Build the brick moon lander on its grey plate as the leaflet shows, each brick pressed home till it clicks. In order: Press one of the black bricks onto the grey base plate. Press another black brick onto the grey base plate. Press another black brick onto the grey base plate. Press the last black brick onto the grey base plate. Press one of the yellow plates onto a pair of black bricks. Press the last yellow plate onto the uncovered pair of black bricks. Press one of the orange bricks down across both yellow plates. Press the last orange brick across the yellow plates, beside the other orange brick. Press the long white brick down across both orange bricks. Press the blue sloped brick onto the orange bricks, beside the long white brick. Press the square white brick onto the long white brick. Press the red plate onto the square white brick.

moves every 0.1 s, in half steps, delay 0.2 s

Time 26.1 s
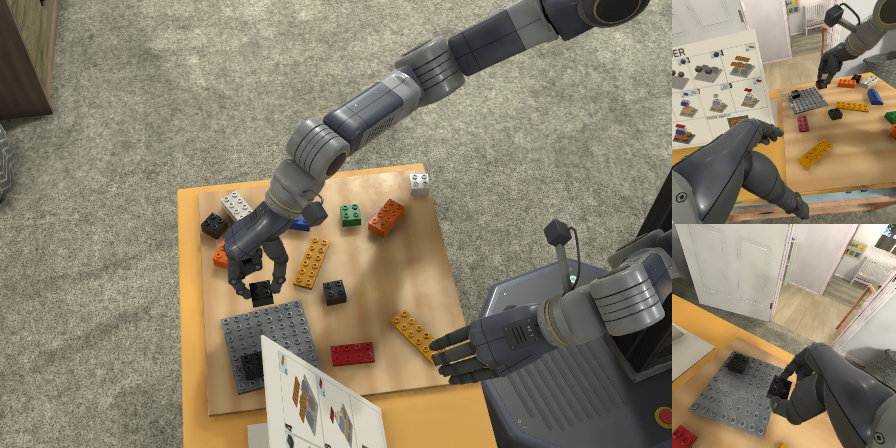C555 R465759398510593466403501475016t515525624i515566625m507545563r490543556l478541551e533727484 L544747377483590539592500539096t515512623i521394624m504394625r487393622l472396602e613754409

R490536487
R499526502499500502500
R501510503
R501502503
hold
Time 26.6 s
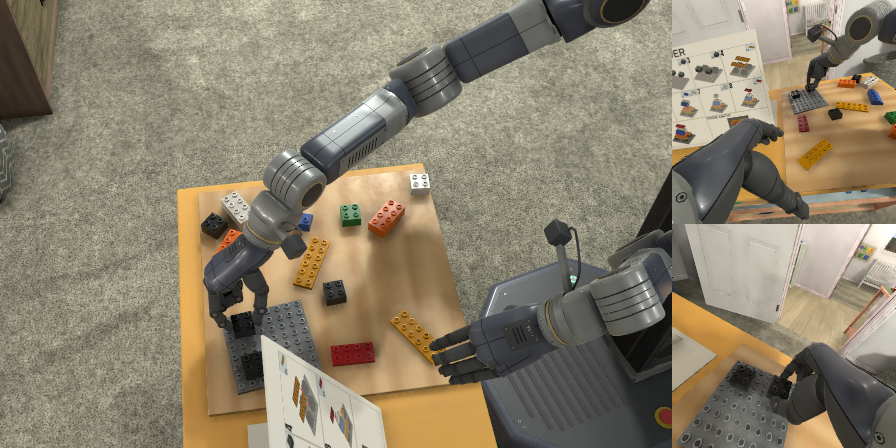C555 R461765393510593466404500473016t515525624i515566625m507545563r490543556l478541551e532725478 L544747377483590539592500539096t515512623i521394624m504394625r487393622l472396602e613754409

hold
hold
R502500501500498500500
R502502501
R503504499500498500500
R503506499
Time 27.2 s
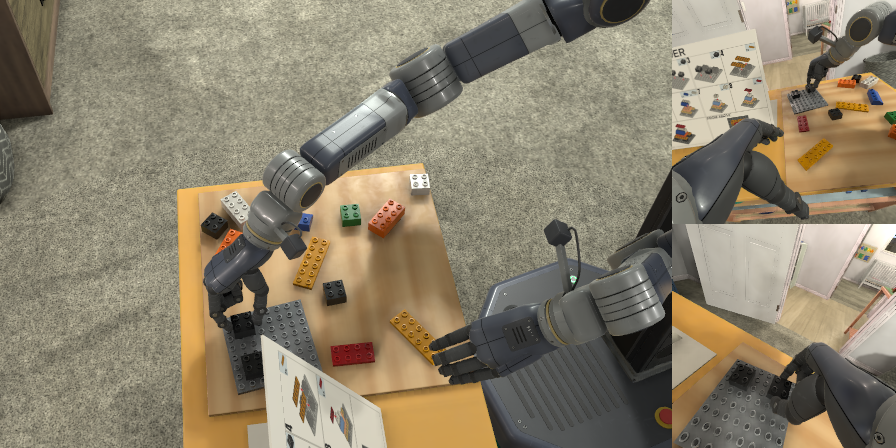C555 R461766393510593466404500472016t515525624i515566625m507545563r490543556l478541551e532725478 L544747377483590539592500539096t515512623i521394624m504394625r487393622l472396602e613754409

R502508501
R503508503
R504512501
R502520501
R504528501
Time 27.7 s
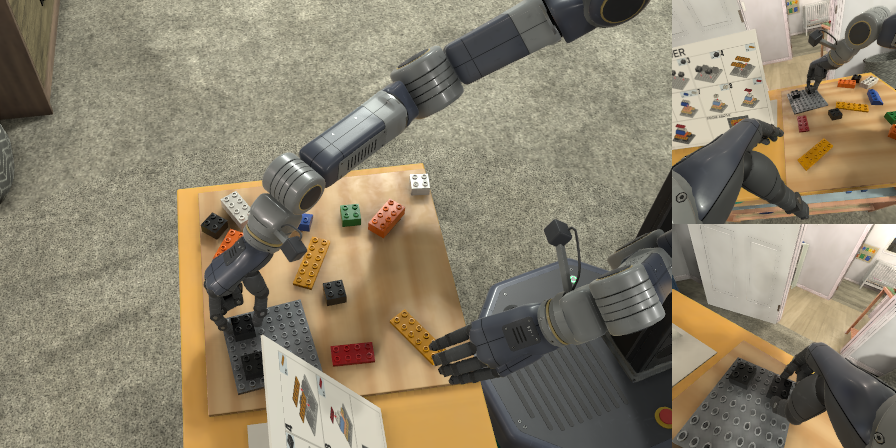C555 R461767393510593465404500471016t515525624i515566625m507545563r490543556l478541551e533726478 L544747377483590539592500539096t515512623i521394624m504394625r487393622l472396602e613754409

R504536501
R504536501503500497500
hold
hold
R504508501
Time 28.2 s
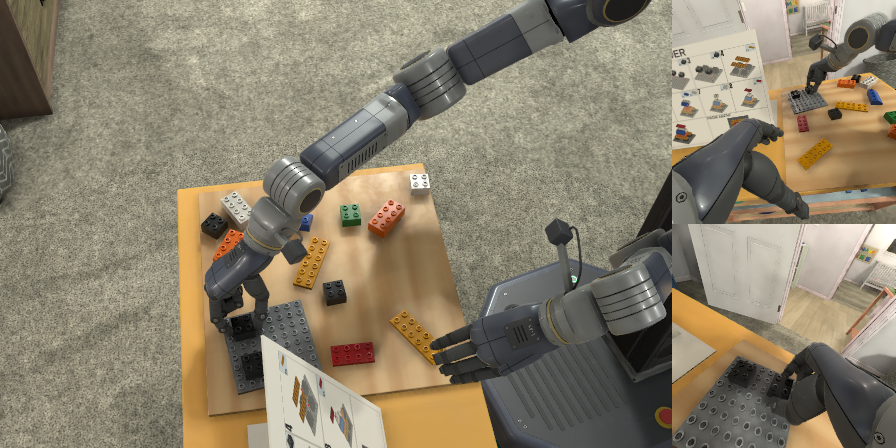C555 R461769393510593465404500471016t517524624i515565625m507545562r490543556l478541551e533726477 L545747377483590539592500539096t515512623i521394624m504394625r487393622l472396602e613753409

R504492501
R504484501
R504480501
hold
hold
